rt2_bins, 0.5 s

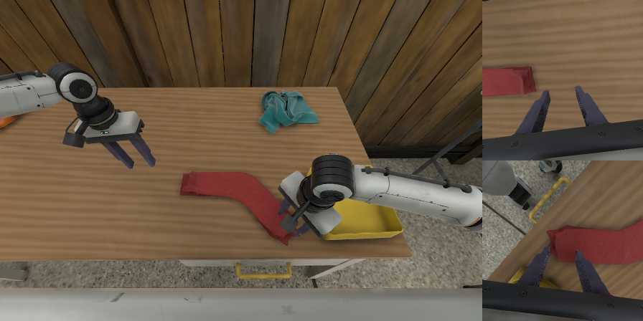R 332 -132 808, 7 5 -100, 81 58 9, 53. L 483 289 865, 0 -9 -100, -5 99 -9, 54. Base. Head 0 55. Camera 143 0 1352, 58 0 -81, 0 -100 0

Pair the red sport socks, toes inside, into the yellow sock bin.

0 126 129 113 128 128 128 135 128 128 128 128 128 128 148 128 128 128 128 128
